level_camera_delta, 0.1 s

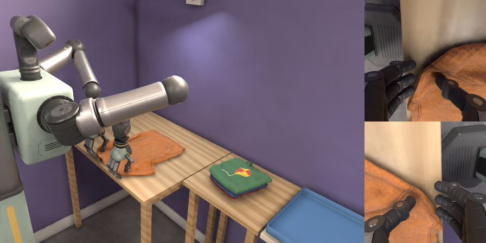R -229 762 1043, -5 100 8, -73 2 -69, 29, tips 0 -24 145, 23 23 147, 0 22 147, -23 23 146. L -378 762 1204, 7 100 -5, 72 -2 69, 30, tips 0 25 145, 23 -23 147, 0 -23 146, -23 -23 147. Base. Camera 788, 3 43 90, 100 -6 0

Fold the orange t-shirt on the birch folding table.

R495499497499499501505t500497500i500501500m500502500r500502500 L496499497499500501504t500501500i500498500m500499500r500498500 B500500500
